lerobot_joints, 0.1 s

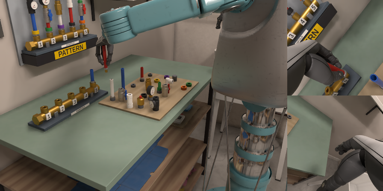R joints 17 39 3 144 39 -110 31, 378 -293 261, 0 0 -100, 100 0 0, 96, tips 15 -12 123, 21 106 124, 4 106 125. L joints 67 52 -73 92 45 -60 52, 576 308 162, 0 0 -100, -100 -9 0, 7, tips 16 -35 124, 21 -57 125, 4 -57 125. Torso joints 376. Base. Camera -410 901 529, 70 -57 -42, -64 -77 -1
{"right_j1.pos": 16.6, "right_j2.pos": 38.6, "right_j3.pos": 2.9, "right_j4.pos": 143.7, "right_j5.pos": 38.6, "right_j6.pos": -109.8, "right_j7.pos": 30.7, "right_grip.pos": 100, "right_thumb_x.pos": 15.0, "right_thumb_y.pos": -12.0, "right_thumb_z.pos": 123.1, "right_index_x.pos": 21.2, "right_index_y.pos": 105.6, "right_index_z.pos": 124.3, "right_middle_x.pos": 4.0, "right_middle_y.pos": 106.3, "right_middle_z.pos": 125.3, "left_j1.pos": 67.4, "left_j2.pos": 52.1, "left_j3.pos": -73.4, "left_j4.pos": 91.6, "left_j5.pos": 45.2, "left_j6.pos": -59.9, "left_j7.pos": 52.1, "left_grip.pos": 7, "left_thumb_x.pos": 15.6, "left_thumb_y.pos": -35.2, "left_thumb_z.pos": 123.7, "left_index_x.pos": 21.3, "left_index_y.pos": -56.5, "left_index_z.pos": 124.9, "left_middle_x.pos": 3.8, "left_middle_y.pos": -57.4, "left_middle_z.pos": 124.7, "t1.pos": 375.8, "forward.pos": 0.0, "left.pos": 0.0, "turn_left.pos": 0.0}

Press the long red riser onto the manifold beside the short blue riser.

{"right_j1.pos": 16.8, "right_j2.pos": 38.6, "right_j3.pos": 2.9, "right_j4.pos": 143.8, "right_j5.pos": 38.7, "right_j6.pos": -110.1, "right_j7.pos": 30.7, "right_grip.pos": 100, "right_thumb_x.pos": 15.0, "right_thumb_y.pos": -12.0, "right_thumb_z.pos": 123.1, "right_index_x.pos": 21.2, "right_index_y.pos": 105.6, "right_index_z.pos": 124.3, "right_middle_x.pos": 4.0, "right_middle_y.pos": 106.3, "right_middle_z.pos": 125.3, "left_j1.pos": 67.2, "left_j2.pos": 56.7, "left_j3.pos": -72.8, "left_j4.pos": 84.6, "left_j5.pos": 52.3, "left_j6.pos": -52.7, "left_j7.pos": 41.4, "left_grip.pos": 0, "left_thumb_x.pos": 16.6, "left_thumb_y.pos": -47.2, "left_thumb_z.pos": 119.7, "left_index_x.pos": 20.3, "left_index_y.pos": -49.0, "left_index_z.pos": 121.9, "left_middle_x.pos": 4.3, "left_middle_y.pos": -52.9, "left_middle_z.pos": 122.7, "t1.pos": 375.2, "forward.pos": -0.2, "left.pos": -0.1, "turn_left.pos": 0.0}
